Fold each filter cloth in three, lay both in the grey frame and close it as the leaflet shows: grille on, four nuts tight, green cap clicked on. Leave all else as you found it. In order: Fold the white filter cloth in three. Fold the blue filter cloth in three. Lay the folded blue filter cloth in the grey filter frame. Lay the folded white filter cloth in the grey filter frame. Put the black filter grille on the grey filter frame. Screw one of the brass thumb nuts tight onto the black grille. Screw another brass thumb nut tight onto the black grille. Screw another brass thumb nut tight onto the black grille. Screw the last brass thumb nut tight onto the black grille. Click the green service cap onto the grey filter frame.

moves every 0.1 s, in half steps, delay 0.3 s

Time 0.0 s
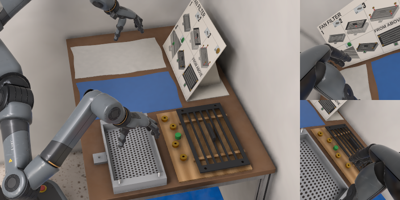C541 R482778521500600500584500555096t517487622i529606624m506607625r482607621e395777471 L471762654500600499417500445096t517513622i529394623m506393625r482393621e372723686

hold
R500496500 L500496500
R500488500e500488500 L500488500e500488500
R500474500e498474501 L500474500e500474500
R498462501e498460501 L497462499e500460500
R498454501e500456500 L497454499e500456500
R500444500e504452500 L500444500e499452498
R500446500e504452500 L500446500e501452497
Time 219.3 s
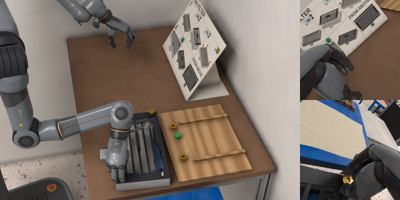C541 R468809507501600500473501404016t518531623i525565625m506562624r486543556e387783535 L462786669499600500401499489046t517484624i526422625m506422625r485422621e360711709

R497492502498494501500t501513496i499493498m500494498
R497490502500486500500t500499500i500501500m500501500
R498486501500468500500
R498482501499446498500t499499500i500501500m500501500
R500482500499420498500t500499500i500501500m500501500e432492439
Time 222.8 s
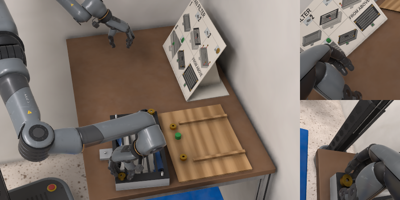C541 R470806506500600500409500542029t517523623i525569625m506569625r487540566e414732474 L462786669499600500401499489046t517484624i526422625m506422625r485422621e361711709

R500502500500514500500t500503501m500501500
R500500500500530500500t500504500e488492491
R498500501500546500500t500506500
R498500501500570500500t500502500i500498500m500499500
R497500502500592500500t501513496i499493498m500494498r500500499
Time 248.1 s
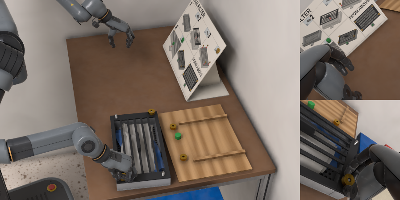C541 R469810505500600500600500497016t513530623i525564624m506562624r487540563e356758488 L462786669499600500401499489046t517484624i526422625m506422625r485422621e361711709

R500498500497532499500m500487494r500501497
R501498497500526500500
R501498497500516500500t514533486r500501498
R500498500500512500500
R504498507502510499500i498481493m500493497r500501499 L499500503
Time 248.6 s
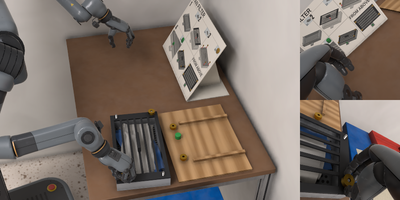C541 R469810505500600500595500468015t510530622i525564624m506560624r487541558e356766499 L462786669499600500401499489046t517484624i526422625m506422625r485422621e361711709

R505498508500510500500t512529487i498479492m500502501
R506498510500510500500
hold
hold
R508496509502494499500t511522492i499483494m500501501
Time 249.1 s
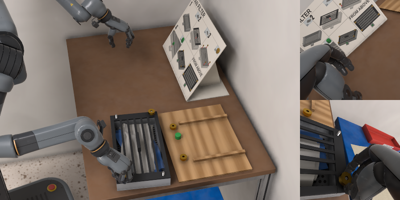C541 R468810504500600499591500458007t513534622i525565625m506550620r486542557e356769503 L461785669499600500401499489046t517484624i526422625m506422625r485422621e361711709

R506494510500484500500t504508498i499494498m500500501
R506490510500462500500t500499500i500501500m500500499
R503486512502442499500t500499500i500501500m500501500
R501484513502436499500t500499500i500501500m500503500
R500484514502438499500t500498500i500501500m500504501
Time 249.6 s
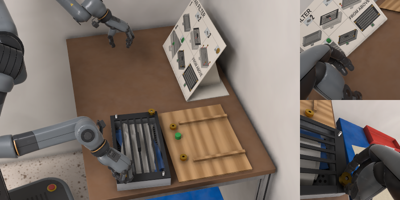C541 R468810504500600499593500464009t512533622i525566625m506551620r486542557e357769502 L461785669499600500401499489046t517484624i526422625m506422625r485422621e360711709

R500492514503438501500t501494500i500503499m500511502r500499502
R500498514502442499500t503491501i501505499m500519504r500499505
R500500514502464499500t503492501i501505499m500523505r500498506
Rt503495501m500526506r500499506
R499500510i500499500m500518503r500499505
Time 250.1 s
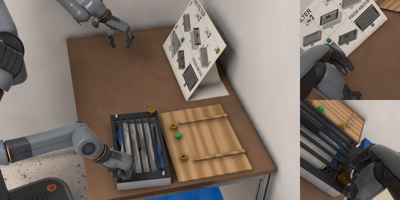C541 R469808504500600499598501519018t513529622i526572625m506553619r487542558e357754484 L461785669499600500401499489046t517484624i526422625m506422625r485422621e360711709

R498498501500498500500i500496501m500501501 L502500499
Ri500496500m500493500r500500502
Rt501500500i500497500
hold
Rm500498500
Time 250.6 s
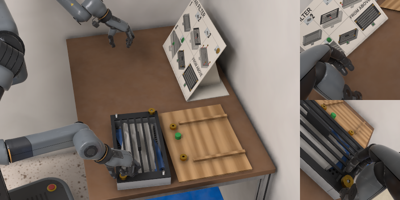C541 R469807506500600500596500529037t516522623i526574625m506578625r487540566e359749479 L461786670499600500401499489046t517484624i526422625m506422625r485422621e360711709

R499500503m500499500
hold
hold
hold
R502504503t500504500i500495500m500495500
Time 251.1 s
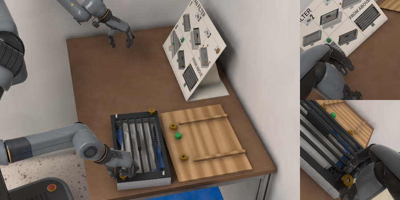C541 R468808506500600500596500529033t517522623i526572625m506572625r487540566e359748479 L462786669499600500401499489046t517484624i526422625m506422625r485422621e361711709

R503510505
R503510505t500504500i500495500m500495500 L498500501
R502506503t500503500i500495500m500499500 L498500501
R500504500500502500500t500503500i500495500
R499502498500506500500t500503500i500495500
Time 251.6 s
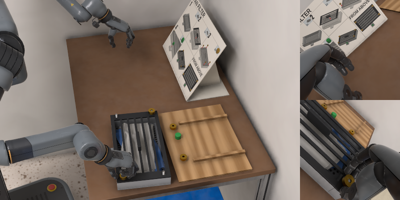C541 R469809507500600500596500529026t517526623i525567625m506568625r487540566e359749479 L462786669499600500401499489046t517484624i526422625m506422625r485422621e361711709

R500500500500516500500t500503499i500498499m500497499
R502500499500526500500t501514496i499492497m500491497r500500498
R502500499500532500500t503525491i499487495m500487495r500500497
R502498499500534500500t503528489i499486495m500486494
R501498497500534500500t503521493i499490497m500490496r500500497
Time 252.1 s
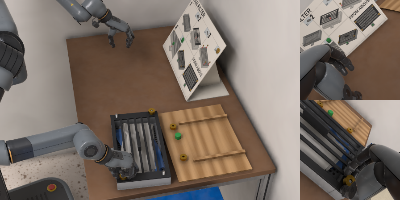C541 R469809507500600500598500521021t517528623i525564625m506566625r487540566e359752482 L461786669499600500401499489046t517484624i526422625m506422625r485422621e360711709

R501498494497532499500t503523492i499489496m500488495r500500497
R501498494497532499500t504526490i499488496m500486494
R503498493500534500500t505530488i499487495m500484493r500500497e502526534
R502498492500534500500
R502498492498532501500t508530487r500501497
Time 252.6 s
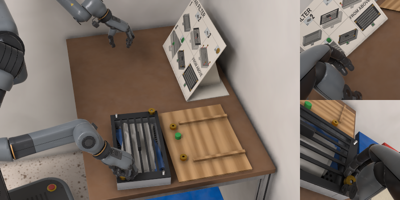C541 R469810508500600500600500491016t515531623i525561624m506565624r487540562e356762492 L461786670499600500401499489046t517484624i526422625m506422625r485422621e360711709

R501498490498534501500
R501496490499532498500
R500496488499520498500t510530487i499491496r500501499
L500498496
R498498489498504501500
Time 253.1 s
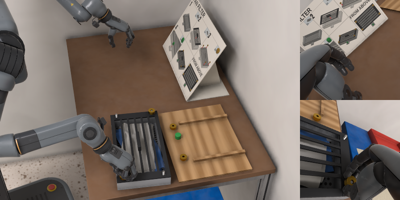C541 R470810508500600501593500462015t513530623i525558623m506566624r487541558e358769502 L461786670499600500401499489046t517484624i526422625m506422625r485422621e360711709

hold
R498500497500500500500
Rt511531487m500482492r500501499
hold
R499500494500502500500
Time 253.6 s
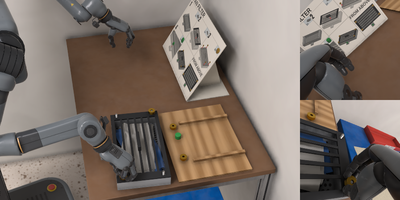C541 R470810508500600500591500458015t513530622i525558623m506566625r487542557e358770505 L462786670499600500401499489046t517484624i526422625m506422625r485422621e360711709

R500500496 L497500499
Rt509522493i499494498m500487495
R500498496t503507499i500498500m500496499
R500490496t500499500i500501500m500501500 L500498500
R500470496500500500500t500499500i500501500m500501500
R503448498500494500500t499499499i500502499m500501499
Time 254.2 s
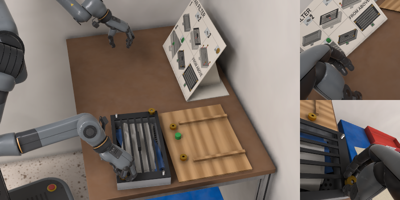C541 R470810508500600501591500459015t513531622i525558623m506567625r486543556e358770505 L461786669499600500401499489046t517484624i526422625m506422625r485422621e361711709

R514444508498480501500t500498500i500503500m500502500r500500501
R533454519498462501500t501491500i501511501m500508500r500499505
R559480531500436500500t503491501i501512502m500507500
R583502543500416500500m500503500r500499505
R591512547500406500500r500499505
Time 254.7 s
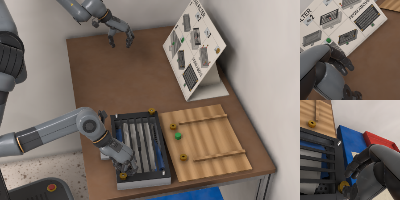C541 R471801508500600500593500464020t513528622i525561623m506569624r486543556e361769502 L461785669499600500401499489046t517484624i526422625m506422625r485422621e360711709

R594512550500402500500i500502500r500499505
R596512549502400499500t501500500r500499504
R595512547502402499500e647456486
R593514544502408499500e647468521
R586520541502414499500e643476548
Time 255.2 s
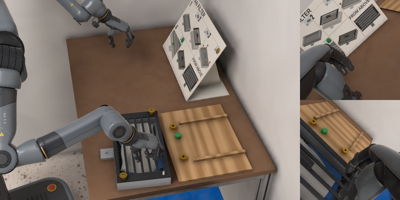C541 R492800520499600499592501539038t516519623i526573625m506574625r487541565e385761485 L461785669499600500401499489046t517484624i526422625m506422625r485422621e360711709

R572530533502424499500e627482565 L502500499
R560538529502438499500
R547538523501450497500
R534528517499464498500
R517514508499480498500
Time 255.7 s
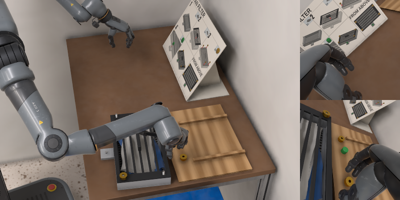C541 R515806531499600500533501594038t517520623i526574625m506574625r487540567e424752492 L462786669499600500401499489046t517484624i526422625m506422625r485422621e360711709

hold
R499500498
hold
R502502499t500503500i500497500m500497500
R502512499t500505500i500495500m500495500
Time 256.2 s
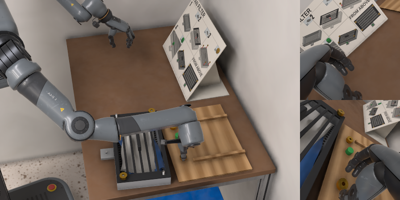C541 R523812536500600500505500600038t517520623i526574625m506574625r487540567e438749505 L462786669499600500401499489046t517484624i526422625m506422625r485422621e361711709

R500522500m500495500
R500524500t500504500i500495500m500495500 L498500501
R500522500t500503500i500495500m500495500
R500516500t500503500i500495500m500495500
R500510500t500504500i500495500m500495500
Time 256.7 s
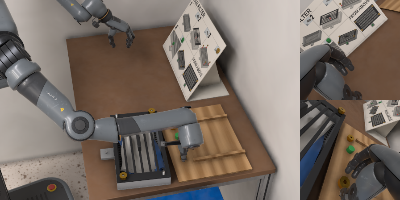C541 R523814535500600500505500600030t517524623i526570625m506570625r487540567e439749506 L462786669499600500401499489046t517484624i526422625m506422625r485422621e361711709

R500504500i499495500m500495500
Ri500498499m500498499
Rt501510497i500496498m500496497r500500498
Rt501517495i499493497m500493496r500500497
R501502497t501518495i499492498 L502500499
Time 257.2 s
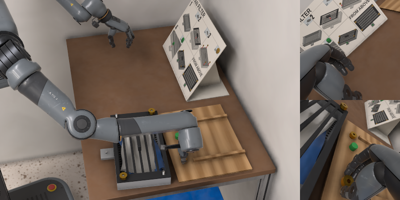C541 R523818536500600500505500600021t517527624i525564625m506563625r487540567e440750508 L461786669499600500401499489046t517484624i526422625m506422625r485422621e360711709

R499494498i499491497m500492497r500500497
R500470500500498500500m500491497r500500497
R499440498500494500500t502516495r500500497
R494416494500490500500i499492498r500500497
R487410487500478500500
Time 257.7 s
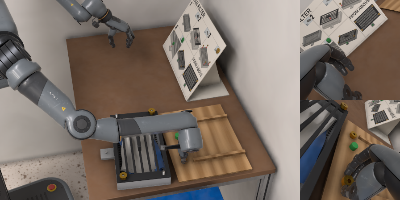C541 R523818535500600500505500600018t517529623i525563624m506563624r487540563e439750508 L462786669499600500401499489046t517484624i526422625m506422625r485422621e361711709

R474438469501442502500r500501497
R464470454499408503500
R459492445499394503500
R456498445499396503500r500501499e527466521 L501502502
R456502447499406503500e513466499
